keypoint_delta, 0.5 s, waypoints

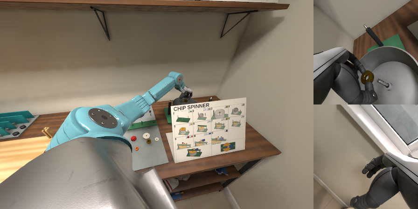R 518 294 -237, 0 100 0, 96 0 29, 60, tips 15 9 125, 24 84 126, 6 84 125. L 204 444 613, 0 100 0, -85 0 -52, 13, tips 17 -27 107, 17 -66 108, 6 -44 65. Base. Head 58 38. Camera 577, 0 61 79, 100 0 0

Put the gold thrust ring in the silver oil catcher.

R500500500504500501495500499t500500500i500500500m500500500 L506531498504500504497500498t500498499i501504498m500500500 B500500500 E499500
